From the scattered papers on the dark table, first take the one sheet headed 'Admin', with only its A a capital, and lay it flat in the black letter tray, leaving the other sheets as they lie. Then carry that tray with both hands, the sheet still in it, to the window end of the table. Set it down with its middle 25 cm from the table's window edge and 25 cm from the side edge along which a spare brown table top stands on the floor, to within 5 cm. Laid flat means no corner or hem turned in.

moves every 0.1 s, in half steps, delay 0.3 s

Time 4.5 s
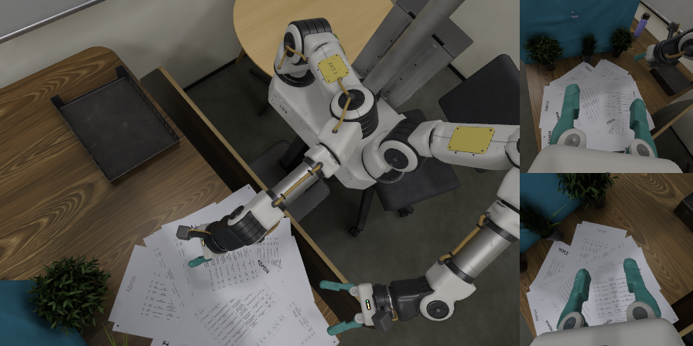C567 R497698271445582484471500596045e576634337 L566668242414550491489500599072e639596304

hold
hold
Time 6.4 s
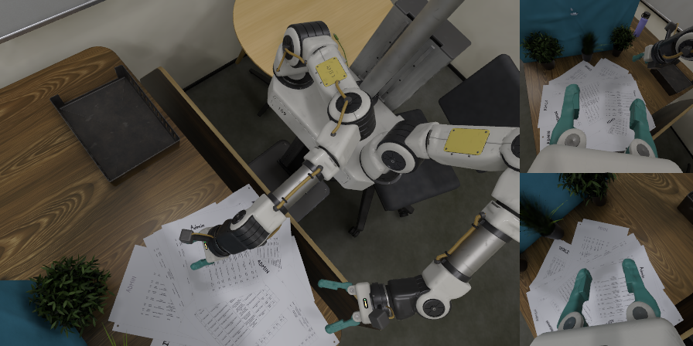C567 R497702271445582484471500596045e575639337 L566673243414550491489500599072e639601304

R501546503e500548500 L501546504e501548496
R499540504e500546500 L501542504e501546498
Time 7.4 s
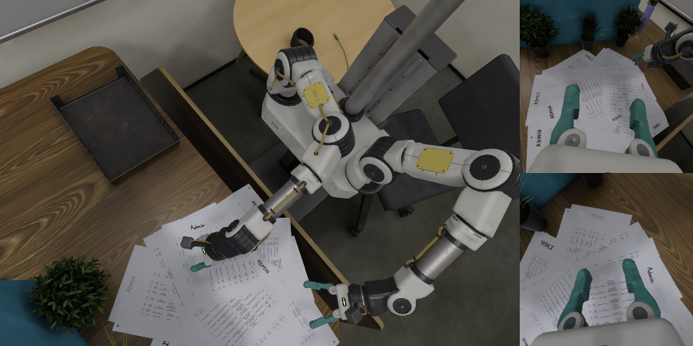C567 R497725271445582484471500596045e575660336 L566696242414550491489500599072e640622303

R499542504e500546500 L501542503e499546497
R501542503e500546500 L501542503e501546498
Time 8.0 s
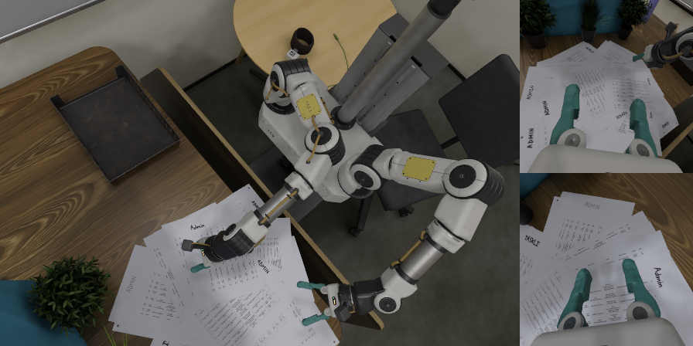C567 R497738271445582484471500596045e575673336 L566709243414550491489500599072e640636303

R499540502e500546500 L501540504e500544500
R501542504e500546500 L501542504e500546500
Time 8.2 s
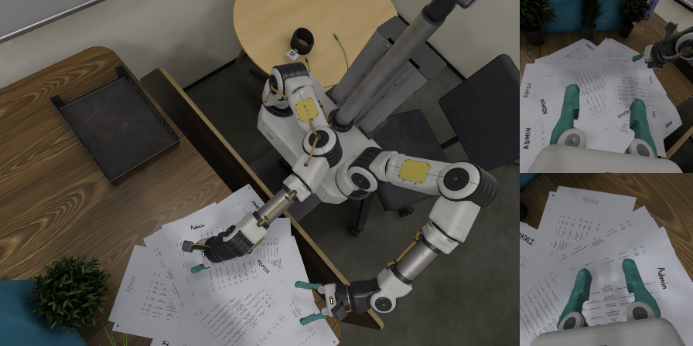C567 R497743271445582484471500596045e575677336 L566713243414550491489500599072e640640303

R501538503e500544500 L501538503e497544501
R501532503e499540502 L501530503e494542506
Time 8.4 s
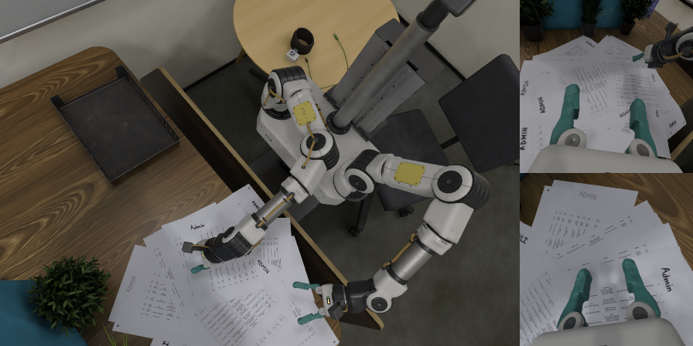C567 R497748271445582484471500596045e575684336 L566719242414550491489500599072e640647303

R499518502e499528502 L499518502e496528505
Re500514500 L499508504e500514500
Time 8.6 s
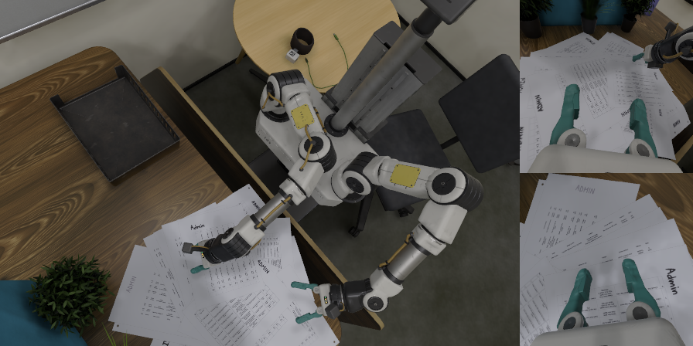C567 R497752271445582484471500596045e575688336 L566723243414550491489500599072e640651303

Le501504496
R501502503 L501500503
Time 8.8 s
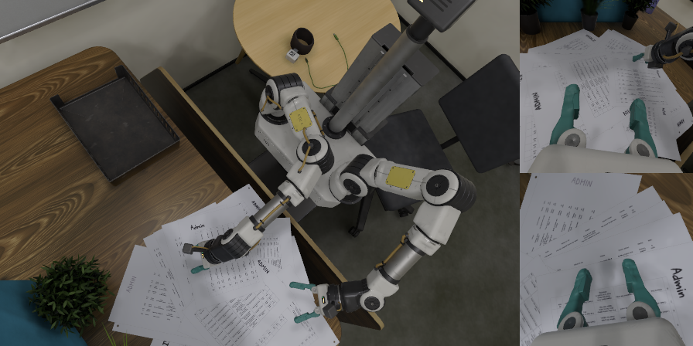C567 R497755271445582484471500596045e575691337 L566726243414550491489500599072e639654305

hold
hold
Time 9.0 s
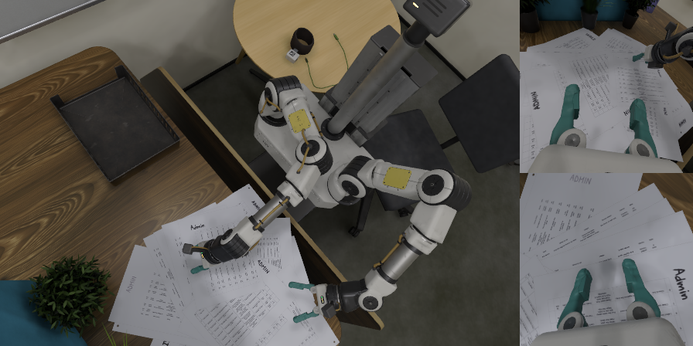C567 R497756271445582484471500596045e576692337 L565727243414550491489500599072e639654304

hold
R499500502
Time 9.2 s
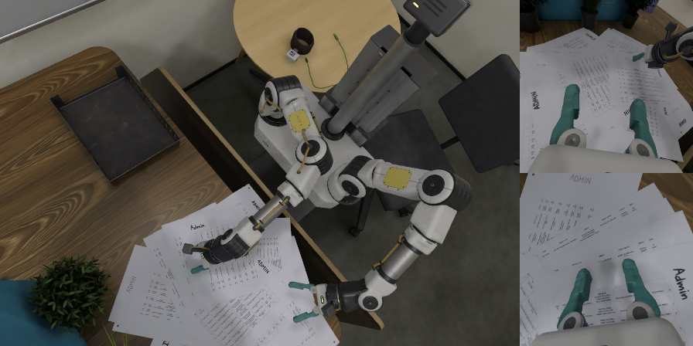C567 R497756271445582484471500596045e576692337 L566727243414550491489500599072e639654304

R499504502500502500500
R501510503
R501512503
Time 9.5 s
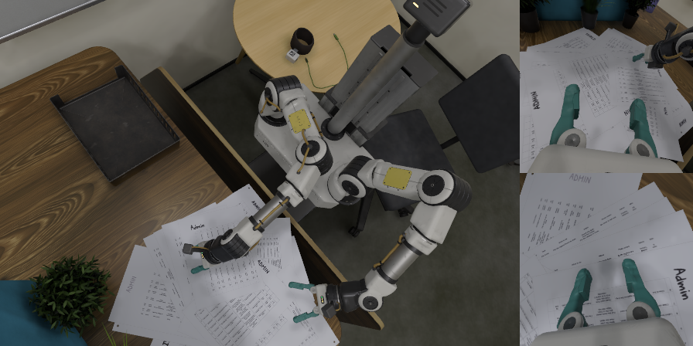C567 R497756271445582484471500596045e576692337 L566727243414550491489500599072e639654304

R501512503
R499510502
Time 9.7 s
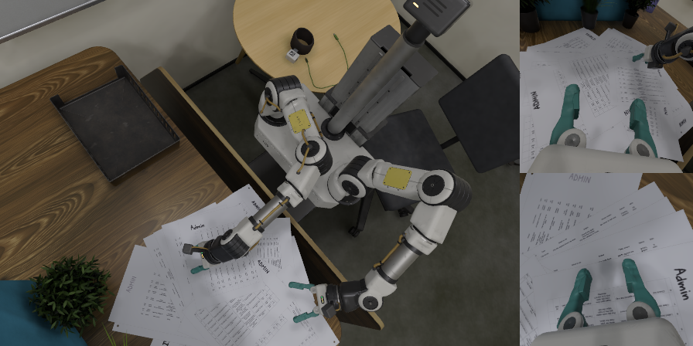C567 R497756271445582484472500596045e576692337 L566727243414550491489500599072e639654304

R499510502
R499512502
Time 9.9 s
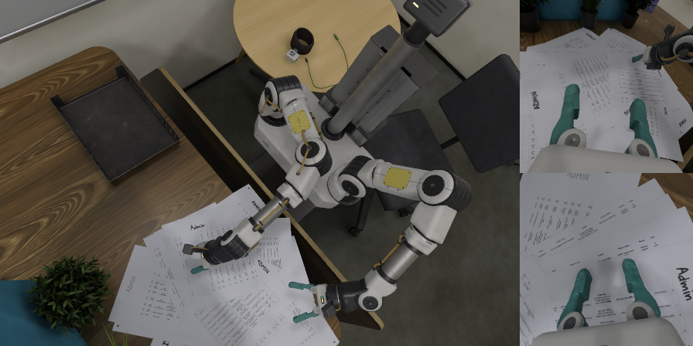C567 R497758271445582484472500596045e576693336 L566727242414550491489500599072e639654304

R501512503
R499498502
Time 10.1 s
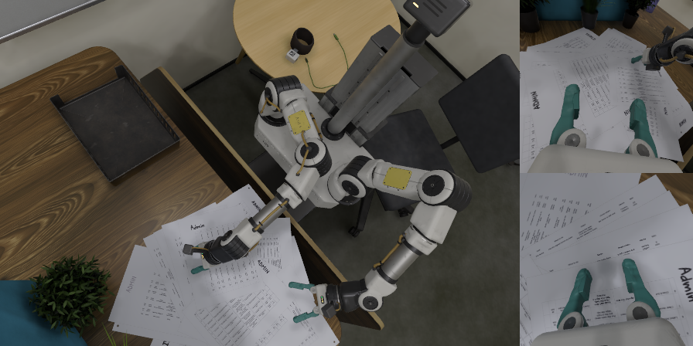C567 R497759271445582484472500596045e575694336 L566727243414550491489500599072e639654304

R499498502
hold
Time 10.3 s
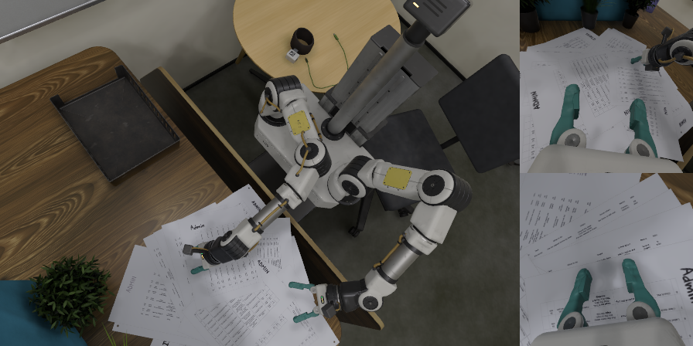C567 R497760271445582484472500596045e576694336 L566727243414550491489500599072e639654304

hold
hold
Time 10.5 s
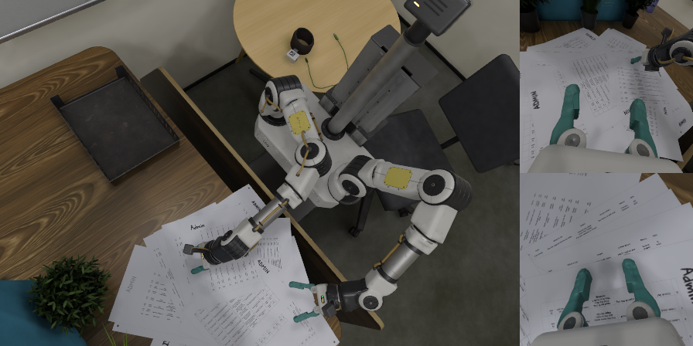C567 R497759271445582484472500596045e576694336 L566727243414550491489500599072e639654304

hold
hold
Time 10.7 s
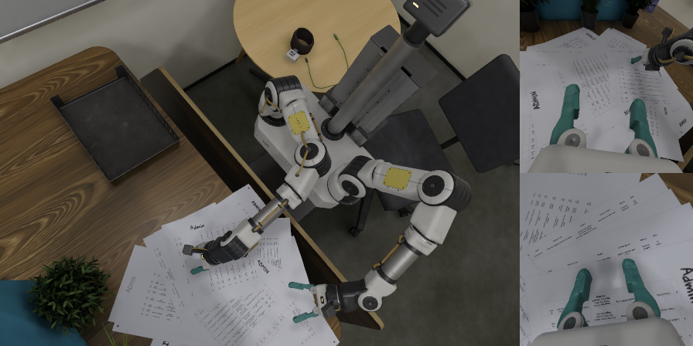C567 R497759271445582484472500596045e575694336 L566727243414550491489500599072e639654304

R501502503
R501504503
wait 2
R499506502
R499504502500500500496
hold
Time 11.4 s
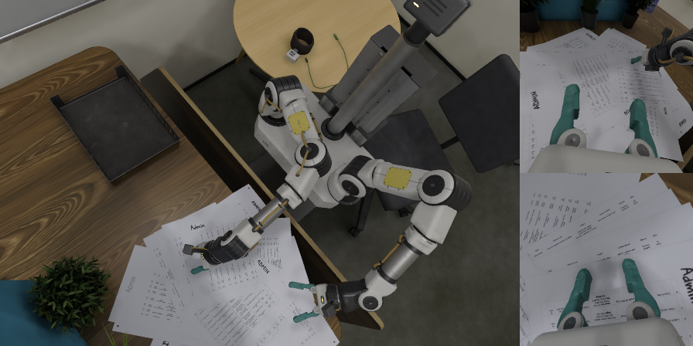C567 R497760271445582484472500596045e576694336 L566727243414550491489500599072e639654304

hold
R499506502
hold
R499504504
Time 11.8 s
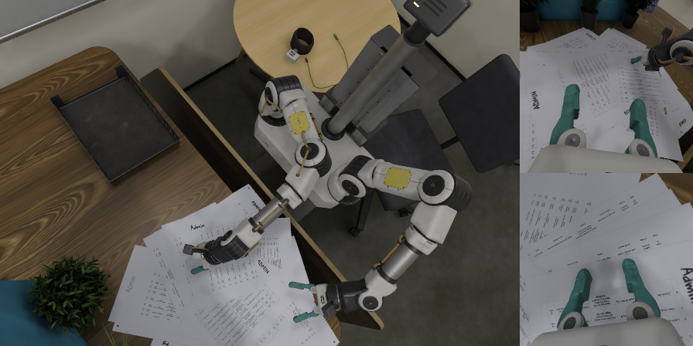C567 R497760271445582484472500596045e576694336 L566727243414550491489500599072e639654304

R499504504501500498496
hold
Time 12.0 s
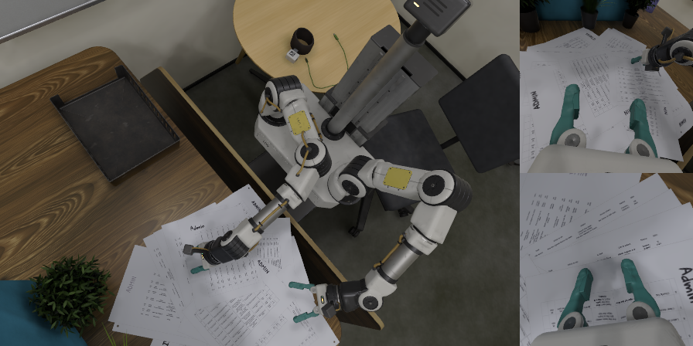C567 R497760271445582484472500596042e576694336 L566727243414550491489500599072e639654304

hold
hold
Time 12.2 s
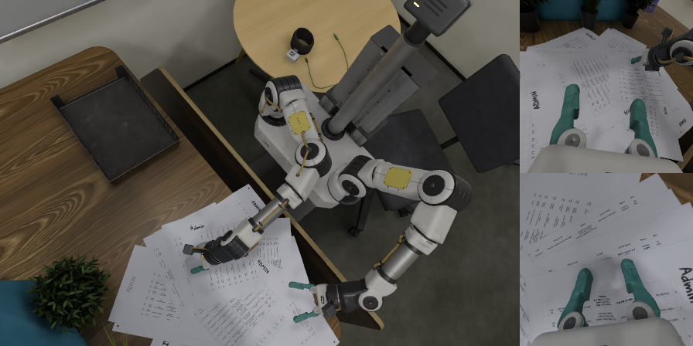C567 R497759271445582484472500596038e576694336 L566727243414550491489500599072e639654304

R501504503500500500496
hold
R499506502
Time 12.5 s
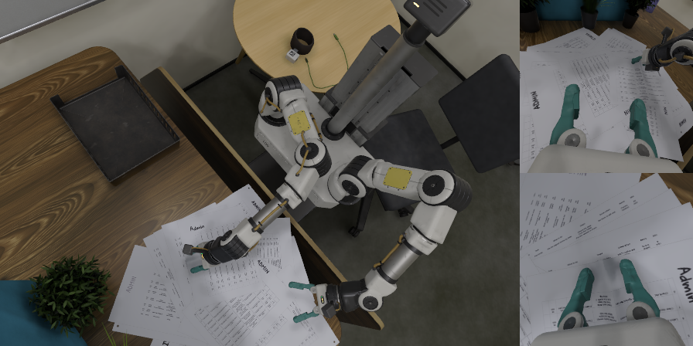C567 R497759271445582484472500596038e575694336 L566727243414550491489500599072e639654304

R499504502
R499504502500500500496
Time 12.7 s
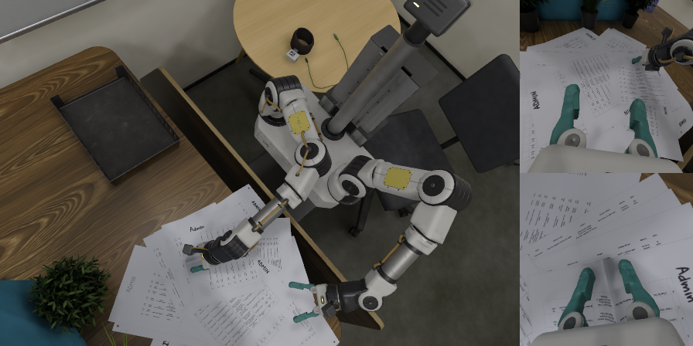C567 R497759271445582484472500596035e575694336 L566727243414550491489500599072e639654304

hold
hold
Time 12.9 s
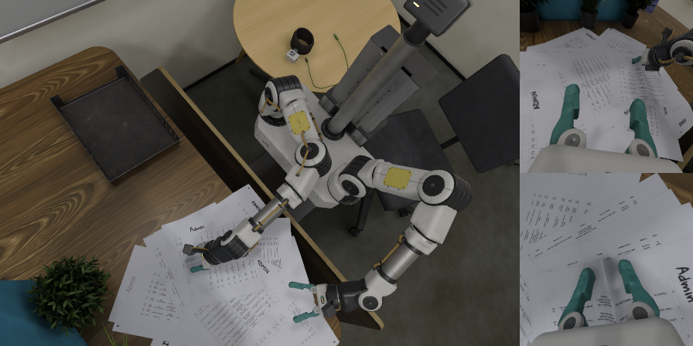C567 R497759271445582484472500596035e576694336 L566727243414550491489500599072e639654304

hold
R501504503501500498495
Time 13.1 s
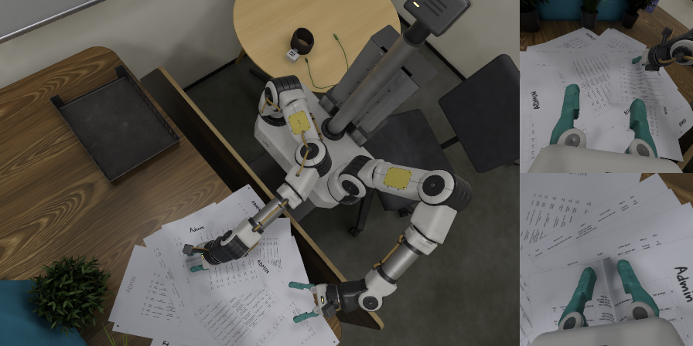C567 R497759271445582484472500596031e576694336 L566727243414550491489500599072e639654304

hold
R499504504
hold
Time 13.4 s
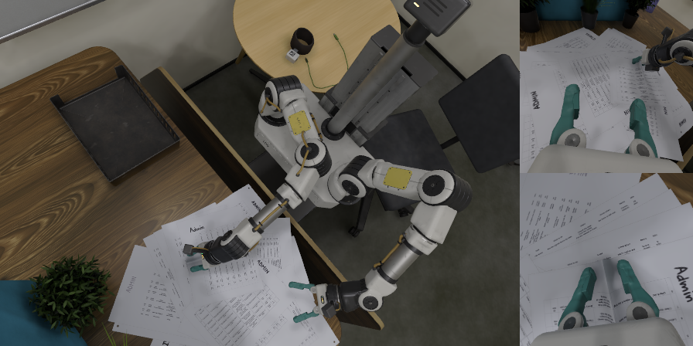C567 R497759271445582484472500596031e576694336 L566727243414550491489500599072e639654304

R499504502500500500496
hold
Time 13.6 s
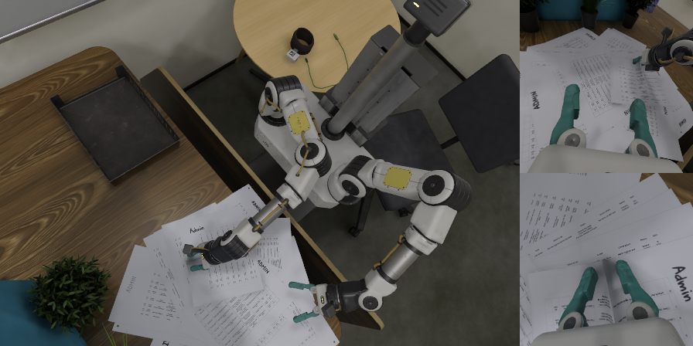C567 R497760271445582484472500596027e575694336 L566727243414550491489500599072e639654304

R501504503
hold
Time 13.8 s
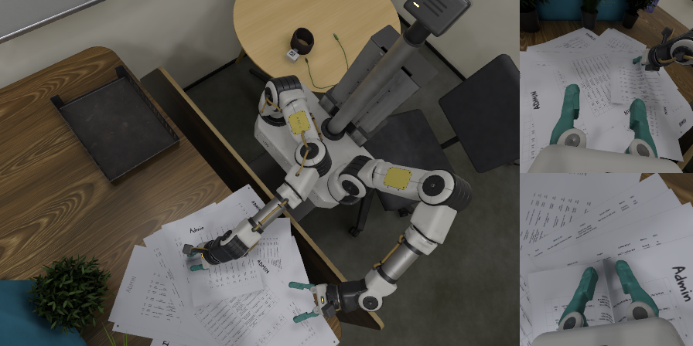C567 R497760271445582484472500596023e575694336 L566727243414550491489500599072e639654304

R501506503500500500494
R499504502
hold
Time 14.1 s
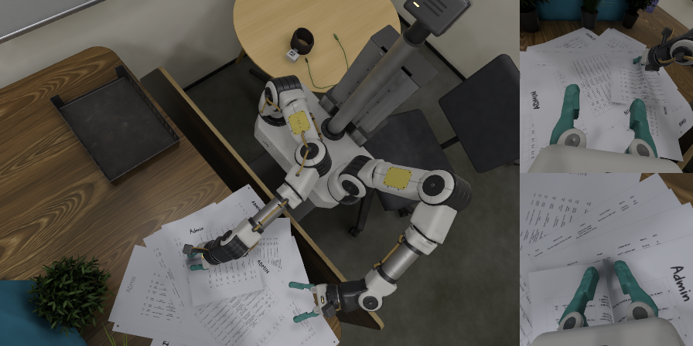C567 R497760271445582484472500596023e576694336 L566727243414550491489500599072e639654304

hold
R499506502501500498495
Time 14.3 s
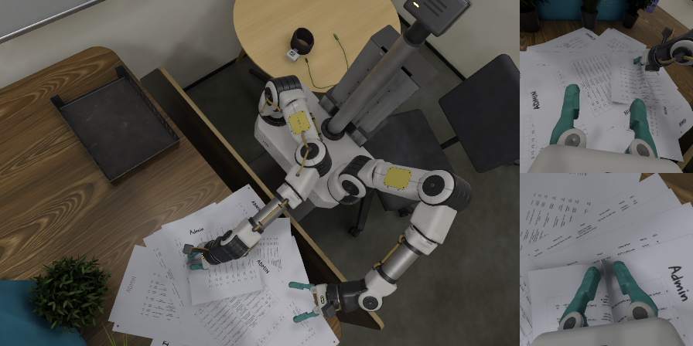C567 R497760271445582483472501596017e576694336 L566727243414550491489500599072e639654304

hold
R501504504
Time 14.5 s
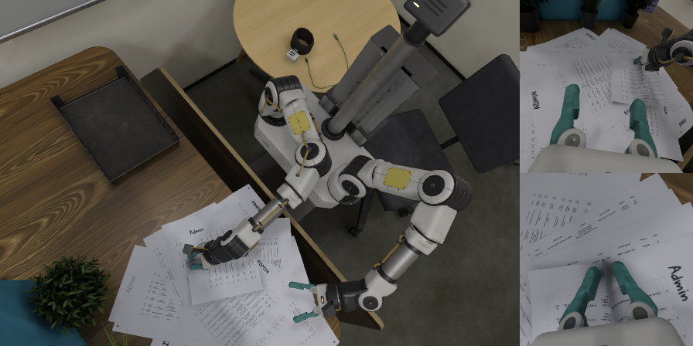C567 R497760271445582483472500596017e576694336 L566727243414550491489500599072e639654304

hold
R499504504500500500494
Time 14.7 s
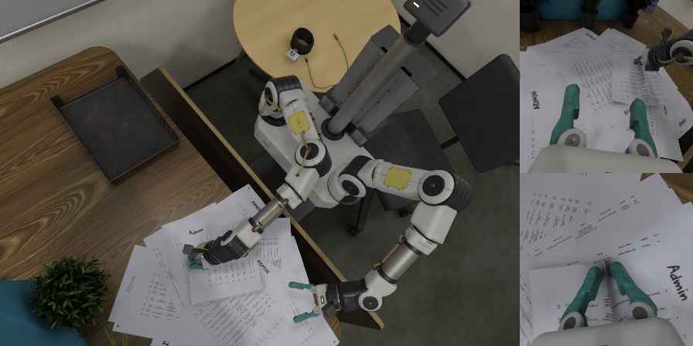C567 R497760271445582483472501596013e575694336 L566727243414550491489500599072e639654304

R499504502502500501494
R499502502502500501495
hold
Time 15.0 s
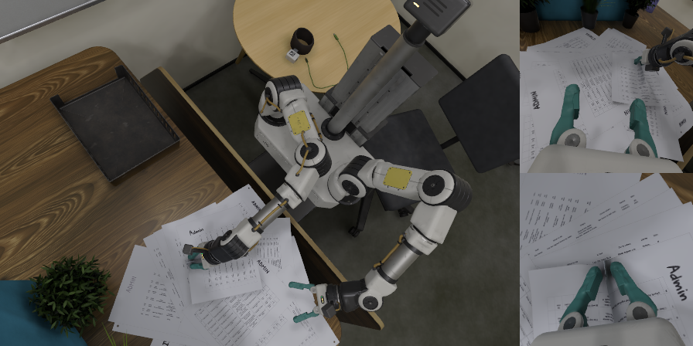C567 R497760271445582483472501596013e575694336 L566727243414550491489500599072e639654304

R499504504
hold
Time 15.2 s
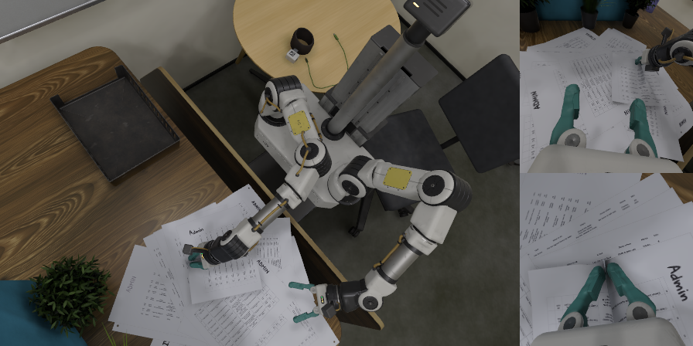C567 R497760271445582484472500596002e575695336 L566727243414550491489500599072e639654304

hold
hold
